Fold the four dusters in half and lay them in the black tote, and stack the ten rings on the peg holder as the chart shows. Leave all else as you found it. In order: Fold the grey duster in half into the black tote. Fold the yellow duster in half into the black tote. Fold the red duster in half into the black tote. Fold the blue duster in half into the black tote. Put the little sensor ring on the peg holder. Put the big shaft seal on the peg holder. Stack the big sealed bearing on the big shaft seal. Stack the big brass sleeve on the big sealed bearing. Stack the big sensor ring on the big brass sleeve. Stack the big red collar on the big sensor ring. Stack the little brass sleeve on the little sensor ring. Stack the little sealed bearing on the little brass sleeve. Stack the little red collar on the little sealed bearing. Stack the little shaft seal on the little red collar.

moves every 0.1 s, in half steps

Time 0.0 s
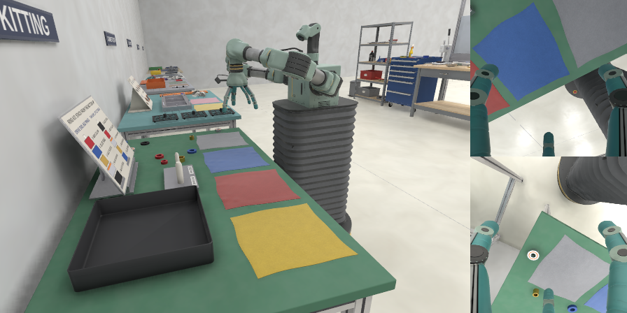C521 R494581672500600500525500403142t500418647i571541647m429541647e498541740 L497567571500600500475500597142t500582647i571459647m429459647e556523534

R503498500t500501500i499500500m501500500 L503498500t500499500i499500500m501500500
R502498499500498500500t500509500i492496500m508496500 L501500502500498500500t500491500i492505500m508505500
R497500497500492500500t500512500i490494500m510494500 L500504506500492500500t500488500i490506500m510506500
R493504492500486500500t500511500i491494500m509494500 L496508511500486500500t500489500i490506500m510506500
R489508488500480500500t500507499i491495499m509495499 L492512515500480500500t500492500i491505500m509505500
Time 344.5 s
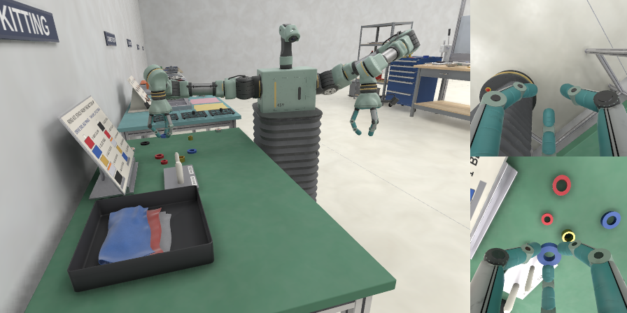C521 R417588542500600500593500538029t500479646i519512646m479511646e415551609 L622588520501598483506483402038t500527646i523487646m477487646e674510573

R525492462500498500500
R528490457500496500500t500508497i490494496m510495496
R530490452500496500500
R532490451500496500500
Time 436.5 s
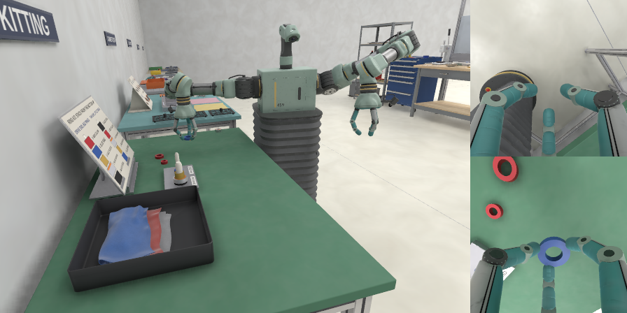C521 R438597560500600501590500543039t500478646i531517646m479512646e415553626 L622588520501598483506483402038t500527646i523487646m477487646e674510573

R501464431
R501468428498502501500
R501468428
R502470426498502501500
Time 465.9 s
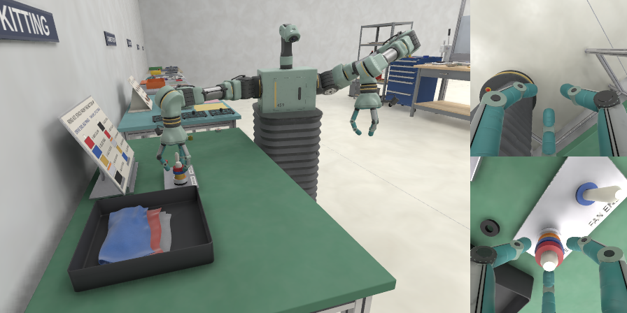C521 R441602487500600500593500537056t500464646i531519647m469518647e438553557 L623588520501598483506483402038t500527646i523487646m477487646e675510573

R501484502
R501480502
R501474504
R501466504
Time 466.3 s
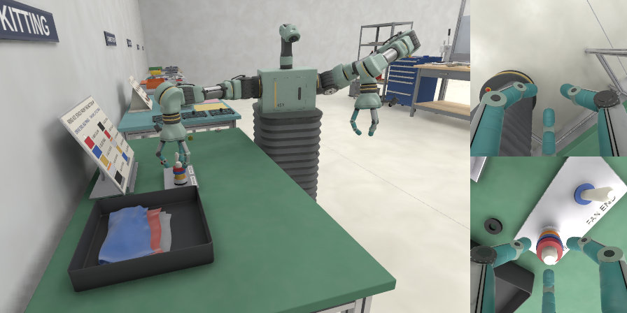C521 R441598487500600500593500537056t500464646i531519647m469518647e439551557 L623588520501598483506483402038t500527646i523487646m477487646e675510573

R503458503
R503454503
R503452503
R503454503
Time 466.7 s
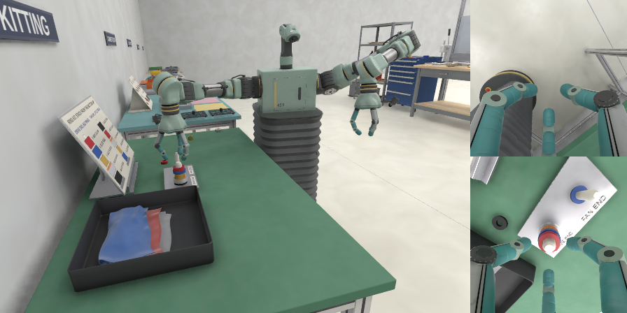C521 R441590487500600500593500537056t500464646i531519647m469518647e439546557 L623588520501598483506483402038t500527646i523487646m477487646e675510573

R503462503
R503472503
R500484503
hold
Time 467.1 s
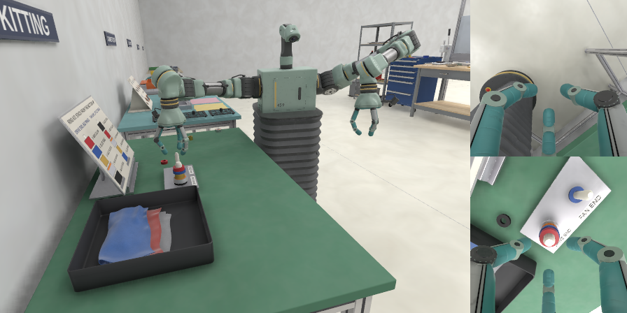C521 R441586487500600500593500537056t500464646i531519647m469518647e440543556 L623588520501598483506483402038t500527646i523487646m477487646e675510573

hold
R503496503
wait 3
B501501499
B506504494
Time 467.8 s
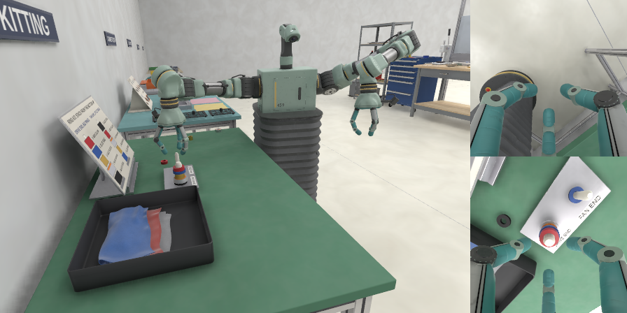C521 R441586487500600500593500537056t500464646i531519647m469518647e440543556 L622588520501598483506483402038t500527646i523487646m477487646e675510573

B513509488
B520514482
B526519476
B532523470
